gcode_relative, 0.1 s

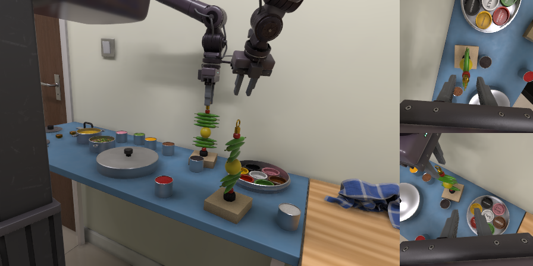R 452 -184 1124, 37 37 -85, 70 -71 0, 29. L 505 -28 1065, 0 0 -100, -92 -38 0, 39. Base. Camera -233 -510 1188, 79 55 -27, 59 -81 7

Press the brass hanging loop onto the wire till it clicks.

T2 G91 G1 X0.0 Y0.0 Z0.0 A0.0 B0.0 C0.0 S45.1
